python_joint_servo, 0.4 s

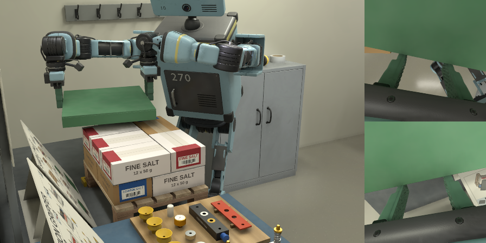R joints 120 37 -86 61 91 -99 -101, 628 -330 1049, 1 1 -100, 81 58 2, 55. L joints 119 3 -81 91 96 -99 34, 427 -61 1051, 1 0 -100, -81 -58 -1, 56. Torso joints 435. Base. Camera 1827 624 1453, -88 -35 -31, -36 93 -1
right.servo_j([2.099, 0.646, -1.497, 1.064, 1.587, -1.728, -1.768])
right.gripper.move(0.055)
left.servo_j([2.085, 0.056, -1.418, 1.582, 1.669, -1.728, 0.592])
left.gripper.move(0.056)
torso.move(0.435)
base.move(0.000, 0.000, 0.000)

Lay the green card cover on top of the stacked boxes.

right.servo_j([2.096, 0.639, -1.490, 1.066, 1.610, -1.735, -1.755])
left.servo_j([2.084, 0.053, -1.415, 1.577, 1.652, -1.706, 0.593])
left.gripper.move(0.055)
base.move(0.015, 0.010, 0.020)
